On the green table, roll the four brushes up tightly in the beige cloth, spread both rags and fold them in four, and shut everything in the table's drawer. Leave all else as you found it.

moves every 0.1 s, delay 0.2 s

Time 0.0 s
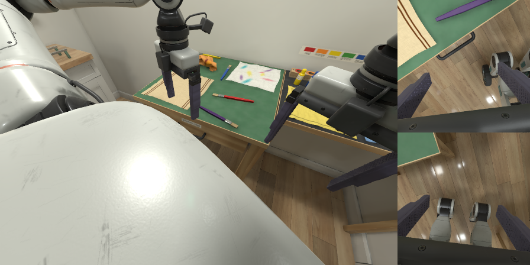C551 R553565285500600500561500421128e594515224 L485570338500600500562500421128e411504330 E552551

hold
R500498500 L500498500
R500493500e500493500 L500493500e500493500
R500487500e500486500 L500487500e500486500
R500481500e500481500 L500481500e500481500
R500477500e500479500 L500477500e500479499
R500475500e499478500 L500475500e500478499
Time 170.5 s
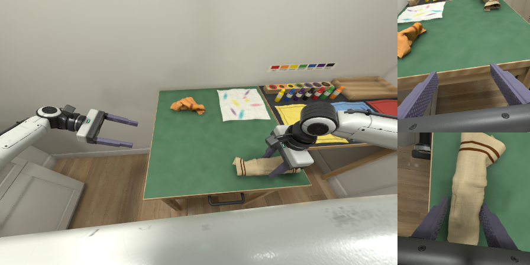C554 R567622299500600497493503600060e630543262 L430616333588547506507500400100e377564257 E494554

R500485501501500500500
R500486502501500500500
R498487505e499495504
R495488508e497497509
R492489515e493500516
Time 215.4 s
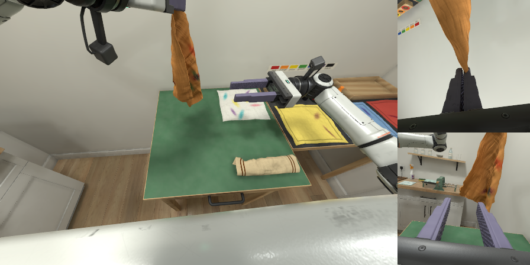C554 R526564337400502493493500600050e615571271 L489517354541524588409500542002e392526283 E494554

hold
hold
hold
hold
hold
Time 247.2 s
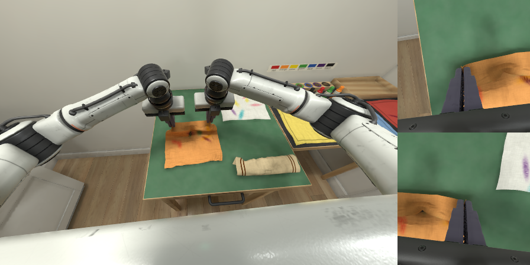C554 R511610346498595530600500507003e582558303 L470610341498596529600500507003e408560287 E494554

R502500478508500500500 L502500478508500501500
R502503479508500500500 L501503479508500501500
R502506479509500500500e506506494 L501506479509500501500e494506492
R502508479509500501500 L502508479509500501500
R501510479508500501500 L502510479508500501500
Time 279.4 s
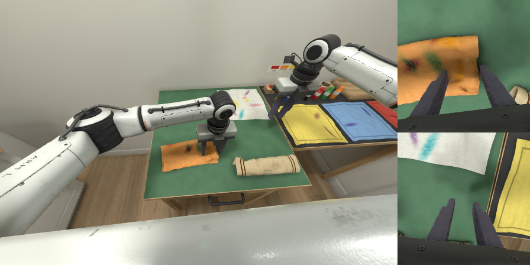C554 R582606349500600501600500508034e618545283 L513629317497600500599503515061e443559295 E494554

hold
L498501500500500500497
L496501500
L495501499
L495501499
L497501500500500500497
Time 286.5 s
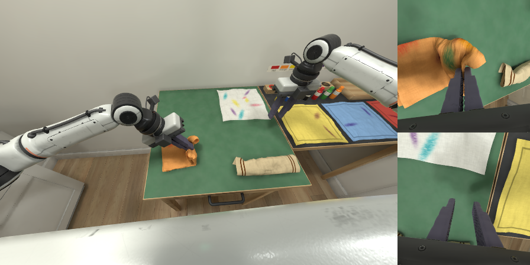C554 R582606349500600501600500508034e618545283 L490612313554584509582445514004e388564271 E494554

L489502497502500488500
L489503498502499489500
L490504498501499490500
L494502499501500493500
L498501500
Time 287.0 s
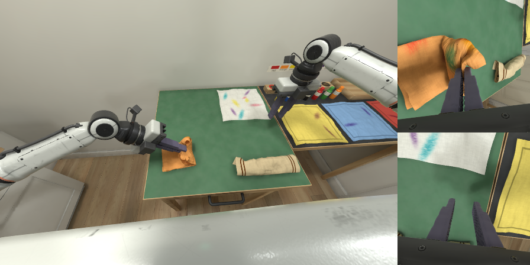C554 R582606349500600501600500508034e618545283 L484613312570570512569429512004e378566256 E494554

hold
hold
hold
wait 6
L494502498501500495500
L488504497502500490500
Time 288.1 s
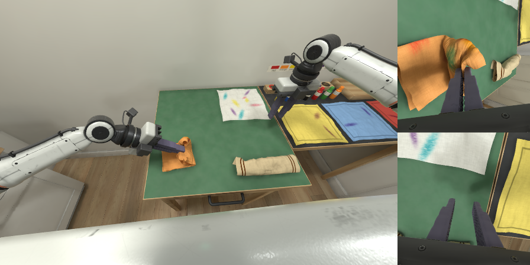C554 R582606349500600501600500508034e618545283 L484614312572568513567427512004e378566255 E494554

L486505497502499488500
L487505497502499488500
L489505498501500491500
L491505499501500495500
L492506499501500496500
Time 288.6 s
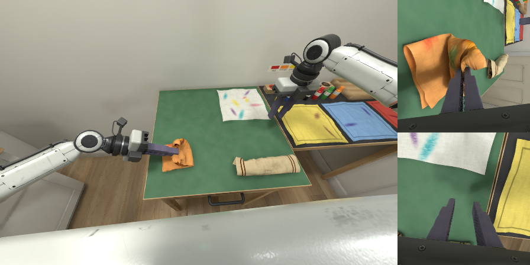C554 R582606349500600501600500508034e618545283 L477616310583553515552415510004e374568243 E494554

L492506498501500496500
L493505498501500495500
L494506499501500496500
hold
L500501500500500499500
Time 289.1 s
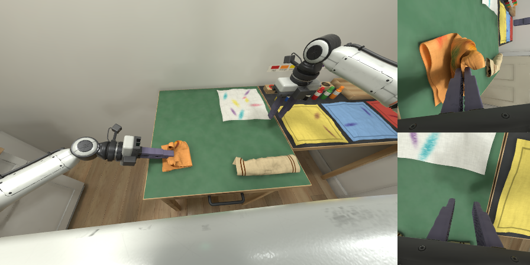C554 R582606349500600501600500508034e618545283 L473619310587546516545411508004e373570238 E494554

hold
hold
L500499500500500500526
L499498500
L499497500
L499497500
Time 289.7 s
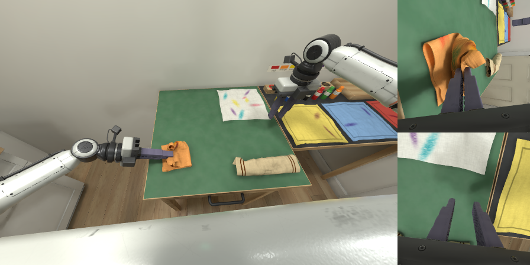C554 R582606349500600501600500508034e618545283 L473619310588545516545411508004e373570238 E494554

hold
hold
hold
hold
hold
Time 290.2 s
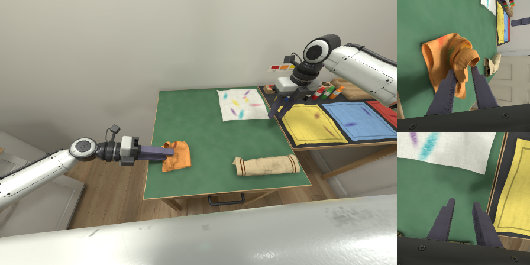C554 R582606349500600501600500508034e618545283 L472618310588545516545411508030e373569238 E494554

L495500499
L490500498
L487500497
L487500497
L487500498
L487499498
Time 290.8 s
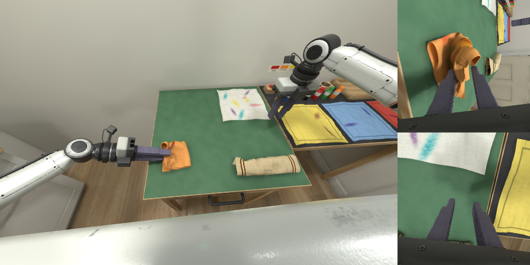C554 R582606349500600501600500508034e618545283 L468618309588545516545411508030e371568235 E494554

L485498497500500502500
L484497497499500504500
L484495497499500504500
L484494498499500504500
L483493497499500504500
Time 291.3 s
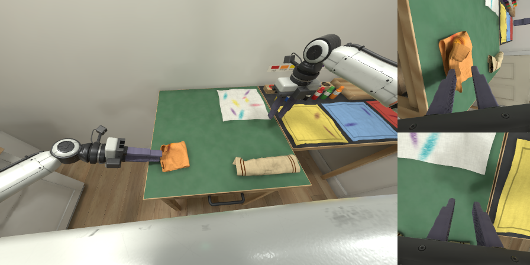C554 R582606349500600501600500508034e618545283 L460617307586549516548413509030e368562232 E494554

L484492497499500504500
L490494499
L497498500
hold
hold
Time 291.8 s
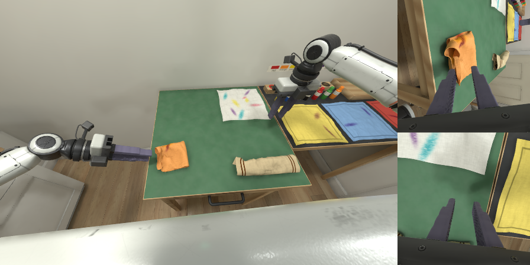C554 R582606349500600501600500508034e618545283 L453614306583554515553416510030e366557230 E494554

Le499495503
Le498491505
Le498491505
Le498492504
L500500500500500500504e498491504
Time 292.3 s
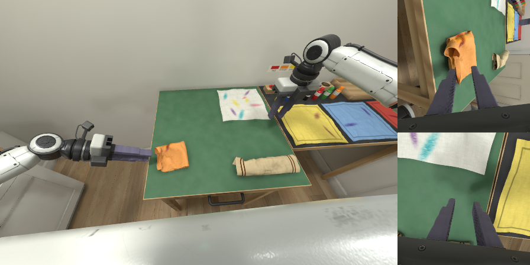C554 R582606349500600501600500508034e618545283 L453614306583554515553416510030e365554232 E494554

R500500500500499500500 L500496500503502502500e498491503
R500500500501498500500 L500491500508504505500
R500500500501498500500 L501489500510505507500
R501500500501498500500 L502488502511505507500
R501500500501497501500 L502489503511505507500
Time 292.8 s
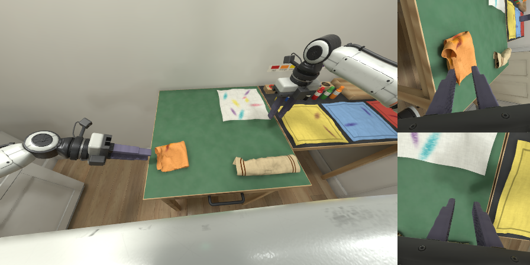C554 R582606349500600502599500510034e618545282 L453611306580558517558419499034e364549232 E494554

R500500501501497501500 L503490502510505507500
R500500501501497500500 L504491503510505507500
R501501501501498500500 L504491504511505507500
R501501500501498500500 L504492504511506507500
R501500500501497500500 L504493505510505507500
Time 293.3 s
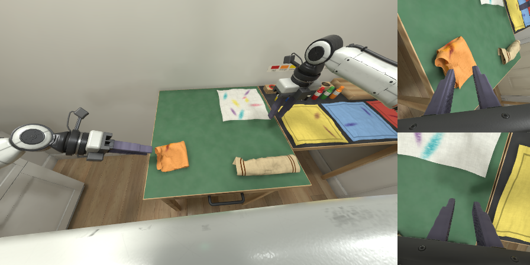C554 R583606349500600503599500515034e619545282 L454606308574564521567429479034e364547232 E494554

R501500501501497500500 L506494505510505507500
R501500501501497500500 L506494505511505507500
R501501501501497500500 L507494505511505507500
R501501501501498501500 L507495506511505507500
R501501501501498501500 L507496507511505507500
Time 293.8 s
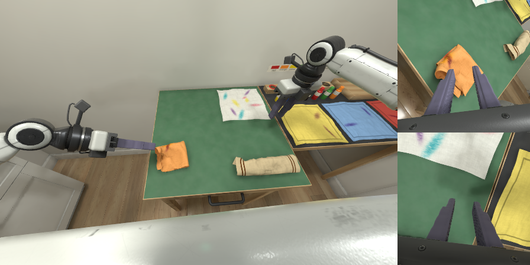C554 R583607350499600505598500521034e620545280 L458602311567569529573447457034e364547235 E494554

R501500501501497500500 L507496507510506507500
R501500501501497500500 L508497507510505507500
R501500502501497500500 L508497507511505507500
R501501502501498500500 L509498507511505508500
R501501502501498500500 L509498508510505508500
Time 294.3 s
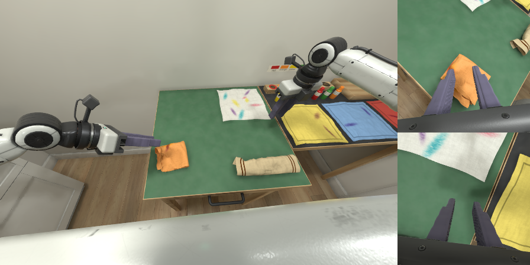C554 R584607351498600507597500526034e620545280 L462600315561571537574468441034e366549239 E494554

R502501501501497500500 L509498508510505507500
R502501501501497500500 L509499508511505507500
R501501502501497500500 L510500508511505507500
R501501502501497500500 L511500508510505507500
R502501502501496501500 L512500510507504506500
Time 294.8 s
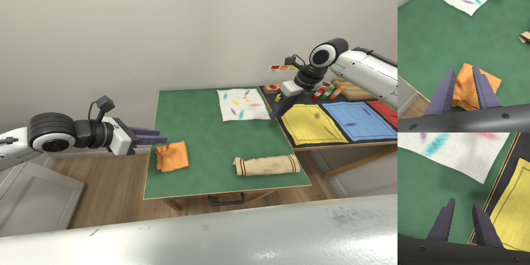C554 R585607351498600509595499531034e621545279 L467599319554571546570492429034e369553246 E494554

R502501503502494501500 L515500511502501504500e512507524
R502501504502493501500 L519502513498499503500
R502502505501493501500 L523504516497498503500
R503502506501493501500 L529505519496498503500
R503503506501492501500 L533506521496498503500
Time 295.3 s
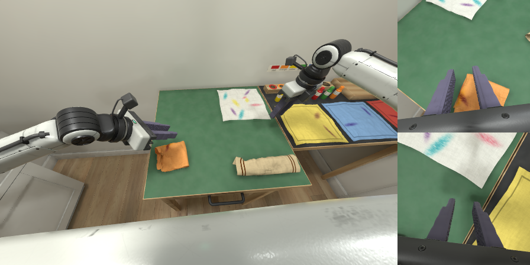C554 R586608353495599511591500541034e621545278 L477600326549573547569500428034e377559260 E494554

R504503507501492500500 L535506522497498503500
R504503508501493500500 L537507523498498503500
R504503509502493501500 L539508525497498503500
R504504509502492501500 L540509525497498503500
R504505510501492501500 L540510525497498503500
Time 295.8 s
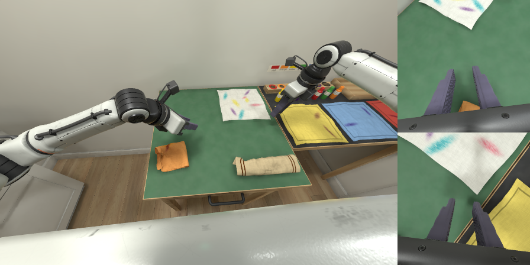C554 R588609357492599512584500554034e621546279 L497604339543579543572499430034e400563281 E494554

R503505510501493501500 L539510525498498503500e547496522
R503504509502493501500 L538510525498498503500e546494518
R503505509502492500500 L536510524498498502500e546495514
R502505509501493500500 L532510522497498502500
R501505509501493501500 L529510521497498503500
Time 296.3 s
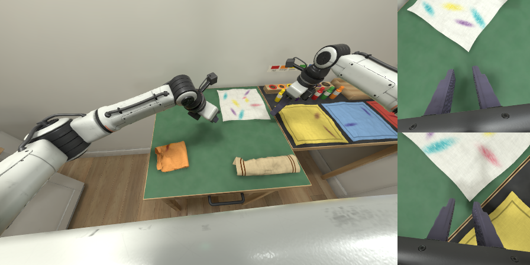C554 R590613363488598513575500566034e618547282 L518610352537584540574500433034e427562293 E494554

R501506508501492501500 L525511518498499503500
R502507507502492500500 L520510516498499502500
R499507507502495500500 L514510515498498501500
R498508506 L511510512
R497510505 L509511510501500500500
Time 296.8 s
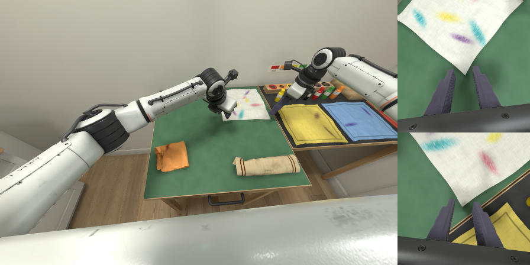C554 R590616367485598514566499575034e616549284 L531615362531588536576500435034e449558294 E494554

R495511505500500500500 L508512509
R493513505 L507513508
R493514504 L505513508
R494510503 L503509505e509496500
R498504502500500500500 L501503502
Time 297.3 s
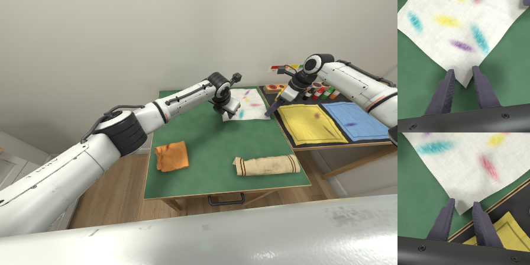C554 R587623370485598514565499576034e612552287 L536622367531588536576500435034e458558292 E494554

R499500500
hold
hold
R499503502 L501503503502503498500
R496508504 L504507507505507495500
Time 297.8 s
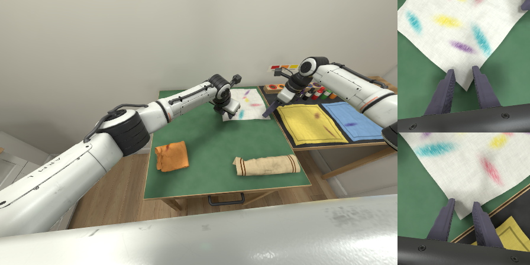C554 R586624370485598514565499576034e611552287 L536623367531588537576500435034e459557293 E494554

R495510504 L504510507505506495500
R498510502 L502510504502503498500
R500507500 L501506501
L501503500
hold
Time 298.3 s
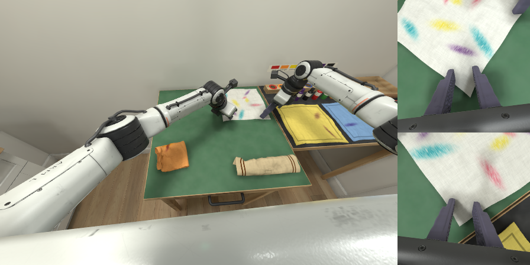C554 R585628371485598514565499576034e609554289 L537627370539584538570500429034e458561292 E494554

hold
R499501499500500500497 L500502499500500500497
L501502498
R498500498 L502502497
R498501498500500500497 L502502497500500500497
R499501499500500500497
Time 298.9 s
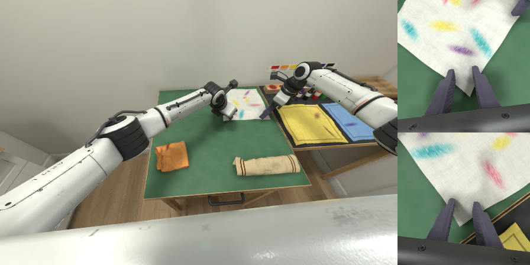C554 R585628371485598514565499576031e610554288 L538627369539583539570500429031e458561292 E494554

R499500499500500500497 L500502499499500500497
R500500500500500500497
R501501500500500500497 L500502500499500501497
R500500500500500500497
hold
